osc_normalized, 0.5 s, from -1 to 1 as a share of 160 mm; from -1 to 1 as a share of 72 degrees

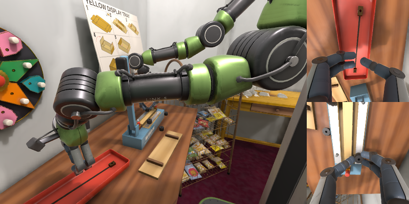R 562 -45 85, 5 0 -100, 99 16 5, 14, tips 0 -15 145, 12 15 146, -12 16 146. L 589 389 78, 7 -2 -100, 93 -35 7, 9, tips 0 14 129, 12 -13 131, -12 -13 131. Base. Camera 296 620 382, 31 -88 -35, -94 -34 2

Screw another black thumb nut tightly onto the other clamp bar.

[0.016, 0.018, -0.001, -0.003, -0.001, -0.787, 1.00, 0.000, 0.000, 0.000, 0.000, 0.000, 0.000, 0.000, 0.000, 0.000, -0.001, -0.002, 0.002, 0.000, 0.000, 0.000, 0.86, 0.000, 0.000, 0.000, 0.000, 0.000, 0.000, 0.000, 0.000, 0.000, 0.000, 0.000, 0.000]
